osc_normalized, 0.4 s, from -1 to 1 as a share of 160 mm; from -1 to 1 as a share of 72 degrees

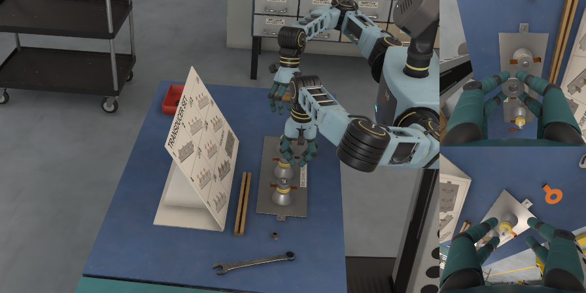R 373 -180 116, 3 32 -95, -81 -54 -21, 46, tips 19 -31 131, 19 31 131, -19 31 131, -19 -31 131. L 361 112 137, 0 0 -100, 99 -11 0, 8, tips 20 12 129, 19 -12 129, -19 -15 130, -19 15 130. Base. Camera 565 1517 1164, 1 -82 -58, -100 -2 2

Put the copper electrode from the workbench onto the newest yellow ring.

[-0.052, -0.236, -0.273, 0.169, 0.165, -0.337, 0.18, 0.000, 0.000, 0.000, 0.000, 0.000, 0.000, 0.000, 0.000, 0.000, 0.000, 0.000, 0.000, 0.000, -0.002, 0.000, 0.000, 0.000, 0.000, 0.99, 0.000, 0.000, 0.000, 0.000, 0.000, 0.000, 0.000, 0.000, 0.000, 0.000, 0.000, 0.000, 0.000, 0.000, 0.000]
